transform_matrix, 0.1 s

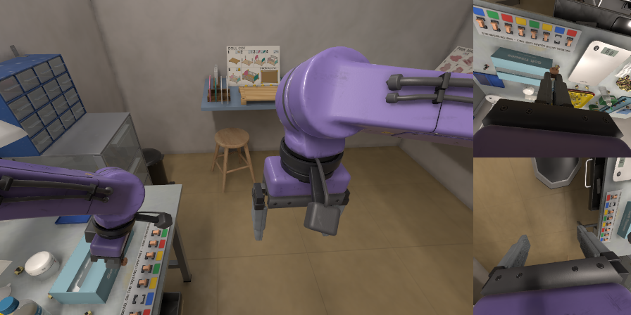R 341 -106 375, 0 0 -100, 0 100 0, 94. L 406 238 204, 0 30 -95, -100 0 0, 9. Base. Camera 137 -6 669, 80 -6 -60, -7 -100 0
right matrix: -1.000 -0.001 0.001 0.341 -0.001 1.000 0.000 -0.106 -0.001 0.000 -1.000 0.375; gripper: 0.094
left matrix: 0.000 -1.000 -0.002 0.406 -0.953 0.000 0.302 0.238 -0.302 0.002 -0.953 0.204; gripper: 0.009
base: 0.000 0.000 0.000

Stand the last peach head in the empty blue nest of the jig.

right matrix: -1.000 -0.001 0.001 0.342 -0.001 1.000 0.000 -0.106 -0.001 0.000 -1.000 0.375
left matrix: 0.000 -1.000 -0.002 0.405 -0.953 0.000 0.302 0.238 -0.302 0.002 -0.953 0.186; gripper: 0.007
